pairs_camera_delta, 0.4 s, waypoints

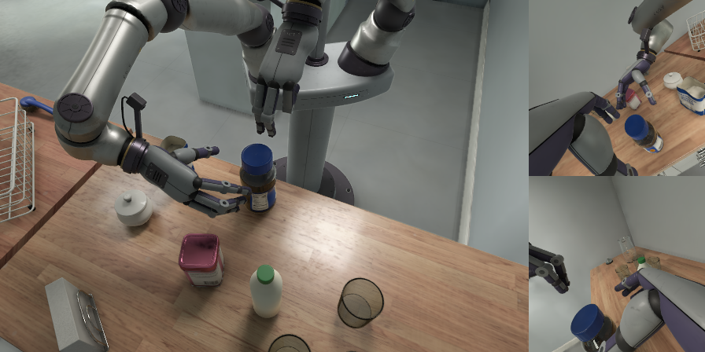R -72 -6 624, 73 -4 68, 51 71 -49, 106, tips 17 -10 136, 28 112 138, 5 113 138, -17 113 134. L 23 -123 609, 3 61 79, 40 -73 55, 87, tips 16 0 137, 27 -103 138, 6 -103 138, -11 -31 88. Camera 654, -2 -61 -79

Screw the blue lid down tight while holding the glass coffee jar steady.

R: position x=-2 y=-1 z=-3 rotation rx=+0.0 ry=+0.1 rz=-0.1 thumb thumb_x=+0 thumb_y=+0 thumb_z=+0 index index_x=+0 index_y=+0 index_z=+0 middle middle_x=+0 middle_y=+0 middle_z=+0 ring ring_x=+0 ring_y=+0 ring_z=+0 | L: position x=+1 y=-2 z=+0 rotation rx=+0.2 ry=+0.0 rz=-0.1 grip=+1 thumb thumb_x=+0 thumb_y=+0 thumb_z=+0 index index_x=+0 index_y=+0 index_z=+0 middle middle_x=+0 middle_y=+0 middle_z=+0 ring ring_x=+0 ring_y=+0 ring_z=-1
